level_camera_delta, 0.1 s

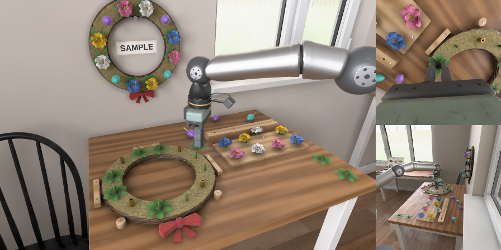R 34 370 623, 0 100 0, -32 0 -95, 15. Base. Camera 454, 0 45 89, 100 0 0

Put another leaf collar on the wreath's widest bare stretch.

R491511501500500501486 B500500500
